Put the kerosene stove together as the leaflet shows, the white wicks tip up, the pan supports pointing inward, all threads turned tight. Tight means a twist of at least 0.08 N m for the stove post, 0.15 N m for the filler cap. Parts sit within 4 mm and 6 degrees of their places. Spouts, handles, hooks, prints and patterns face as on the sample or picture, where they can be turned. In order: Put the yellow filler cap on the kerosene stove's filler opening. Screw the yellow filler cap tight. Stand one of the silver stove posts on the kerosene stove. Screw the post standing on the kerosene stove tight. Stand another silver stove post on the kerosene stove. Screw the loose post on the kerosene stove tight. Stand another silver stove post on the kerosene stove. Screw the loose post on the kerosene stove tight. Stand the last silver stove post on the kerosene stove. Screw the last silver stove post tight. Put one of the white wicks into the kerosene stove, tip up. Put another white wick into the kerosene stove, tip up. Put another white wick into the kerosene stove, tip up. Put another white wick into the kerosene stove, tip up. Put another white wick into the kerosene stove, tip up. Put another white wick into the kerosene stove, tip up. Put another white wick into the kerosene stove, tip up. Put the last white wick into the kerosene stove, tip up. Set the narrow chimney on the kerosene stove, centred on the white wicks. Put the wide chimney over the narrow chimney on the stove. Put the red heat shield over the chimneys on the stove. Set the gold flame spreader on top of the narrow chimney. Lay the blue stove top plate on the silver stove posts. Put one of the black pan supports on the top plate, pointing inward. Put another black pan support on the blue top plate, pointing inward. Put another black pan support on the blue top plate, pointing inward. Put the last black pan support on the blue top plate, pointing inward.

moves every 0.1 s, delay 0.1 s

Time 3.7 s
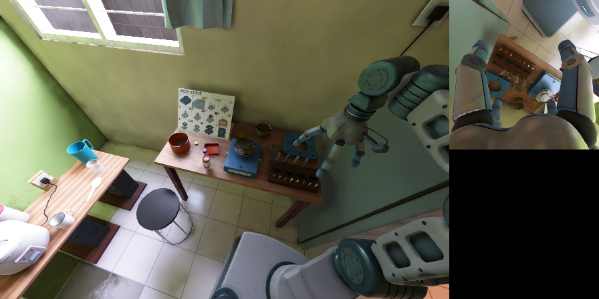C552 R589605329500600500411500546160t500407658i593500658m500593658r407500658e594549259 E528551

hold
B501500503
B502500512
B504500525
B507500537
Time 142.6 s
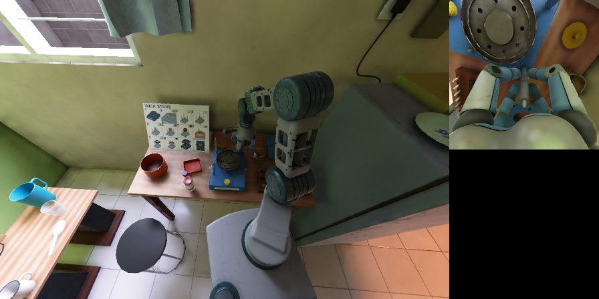C553 R527663378500600500539500592027t500477658i523500658m500523657r477500657e547552326 E489552

R501500500500446500500
R499500500500445500500
R499500500500445500500
R500500500500445500500
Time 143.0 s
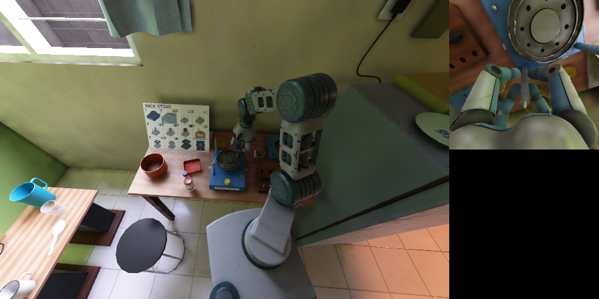C553 R527663378500600500461500592027t500477658i523500658m500523657r477500657e550553326 E489552

R500500500500445500500
R500500500500445500500
R500500500500446500500
R500500500500446500500
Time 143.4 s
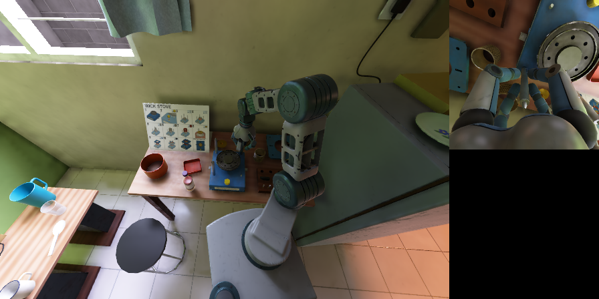C553 R527663378500600500407500536027t500477658i523500658m500523657r477500657e551554326 E489552

R500500500500445500500
R501500500500445500500
R500500500500445500500
R500500500500445500500
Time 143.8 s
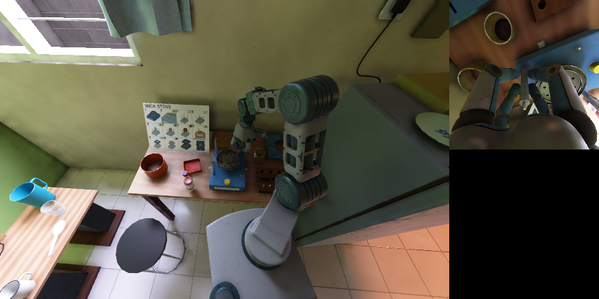C553 R527663378500600500409500458027t500477658i523500658m500523657r477500657e551555326 E489552

R500500500500445500500
R500499500500445500500
R500499500500445500500
R500500500500457500500e504503498
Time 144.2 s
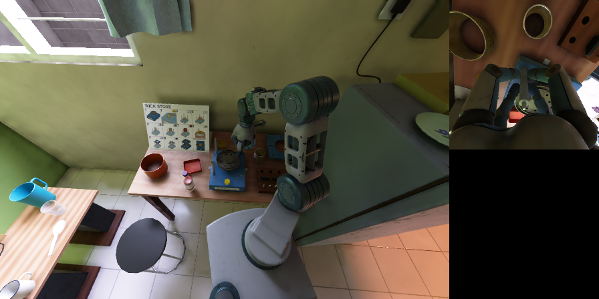C553 R527662378500600499467500406027t500477658i523500658m500523657r477500657e552555326 E489552

R500501500500479500500
hold
hold
R499499500500503501500t500507500i494500500m500495500r506500500
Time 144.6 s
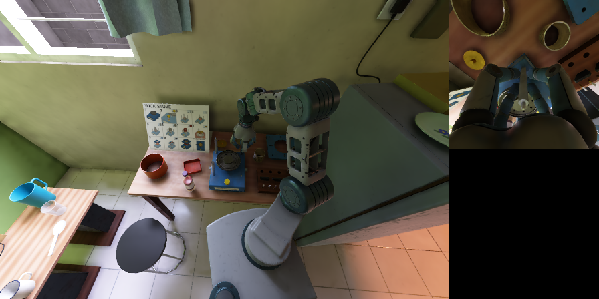C553 R527663378500600499506499400027t500477658i523500658m500523657r477500657e553556325 E489552

R500499500500506501500t500504499i496500499m500497499r503500499
R500499500500510500500t500511495i484500493m500485493r516500493
R500500500500516500500t500505500i495500500m500496500r505500500
R500500500500531500500t500503501r502500501
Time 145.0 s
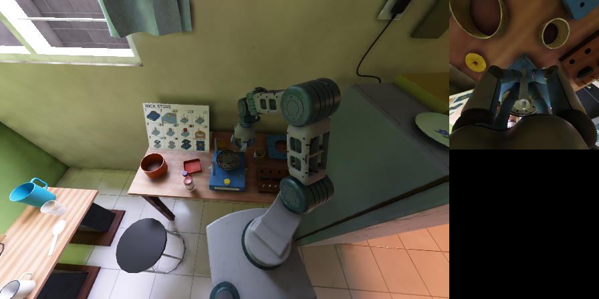C553 R527662378500600500497500400016t500483656i517500656m500518656r482500656e553556325 E489552

R500500500500546500500t500502499i494500497m500496498r505500497
R500501500500553500500t500511492i480500487m500480488r520500487
R500501500500554500500t500519486i468500476m500469477r532500476
R500500500500554500500t500519487i469500476
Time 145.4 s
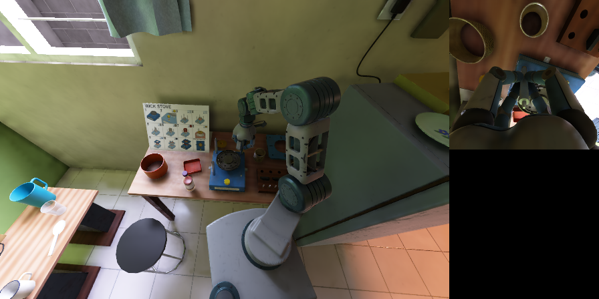C553 R527662378500600500443500418010t500486656i514500656m500515655r485500656e552555325 E489552

R500500500500554500500
R500500500499554500500i470500477
R500499501499554500500
R500499501500554500500
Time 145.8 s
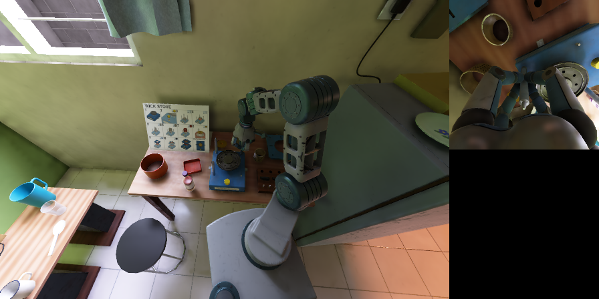C553 R527663378499600500401499483008t500487654i513500655m500514655r486500655e551554326 E489552

R500500500500553499500e500500499
R500500501500553500500
R500500501500554500500
R500500501500554500500
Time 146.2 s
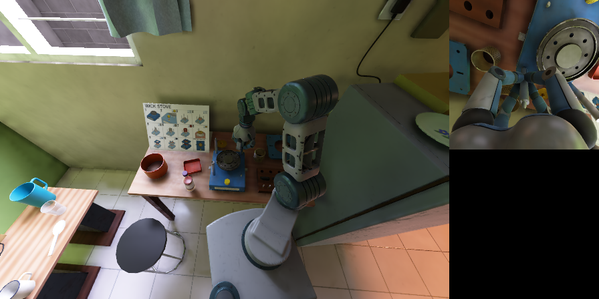C553 R527663378500600500418500557008t500487654i513500655m500514655r486500655e551554326 E489552

R500500501500554500500
R500500500500554500500
R500500500500554500500
R500500501500554500500
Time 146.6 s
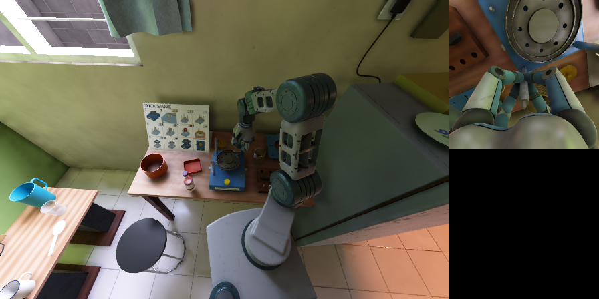C553 R527663378500600500483500598008t500487654i513500655m500514655r486500655e549553326 E489552

R501500500500554500500
R501500500500554500500
R500500500500554500500
R500500500500554500500t500517489
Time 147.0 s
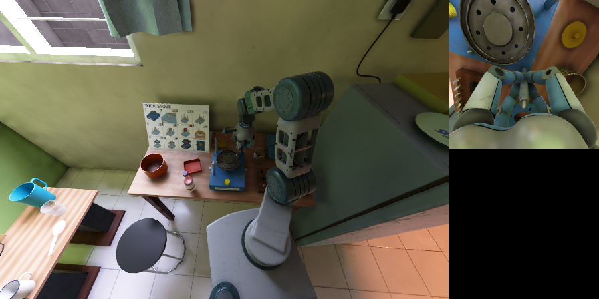C553 R527663378500600500557500582008t500486654i513500655m500514655r486500655e547552326 E489552

R500500500500553501500e499499500
R500500500500553501500
R500500500500554500500
R500500500500554500500
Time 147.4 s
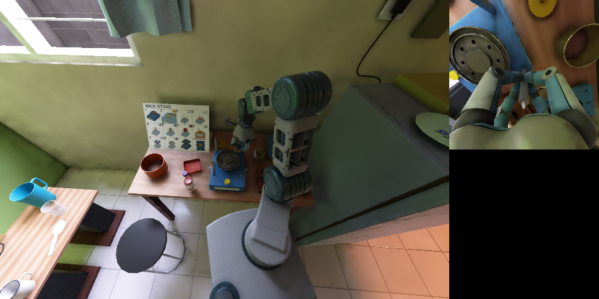C553 R527663378499600500598501518008t500486654i513500655m500514654r486500655e546552326 E489552

R500500500500554500500
R500500500500554500500
R500500500500550500500
R500500500500532500500e499500500
